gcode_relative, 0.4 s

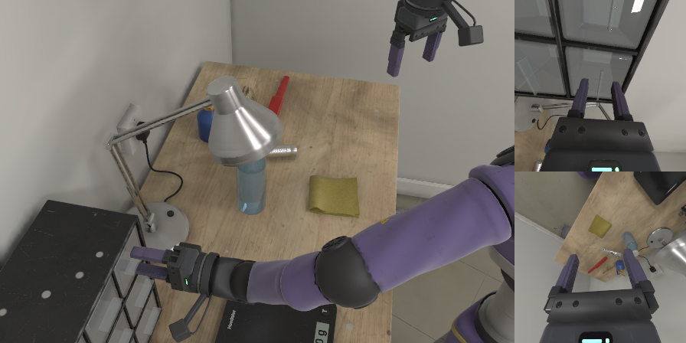R 322 66 1359, 0 0 -100, 0 100 0, 68. L 363 553 1132, 71 70 0, 0 0 100, 34. Camera -136 657 1824, 59 -38 -71, -54 -84 0

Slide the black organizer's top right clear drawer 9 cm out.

T2 G91 G1 X0.0 Y0.0 Z0.0 A0.0 B0.0 C0.0 S0.0
